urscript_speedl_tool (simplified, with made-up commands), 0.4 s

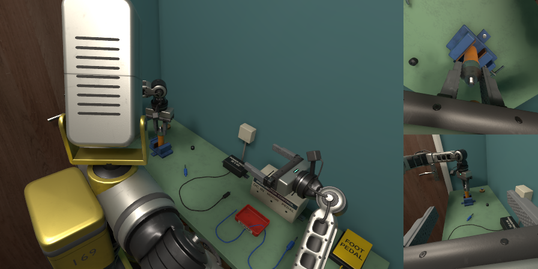R 206 467 547, -61 7 79, 78 -10 62, 110. L -143 655 912, 0 100 0, -96 0 27, 29. Base. Camera 766, 4 59 81, 100 -6 0

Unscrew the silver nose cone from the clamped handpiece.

right: speedl(in_tool([0.000, 0.000, 0.000, 0.00, 0.00, 0.00]), a=5)
right: rq_move(0)
left: speedl(in_tool([0.000, 0.000, -0.001, 0.00, 0.00, -2.23]), a=5)
left: rq_move(255)
set_base([0.000, 0.000, 0.000])
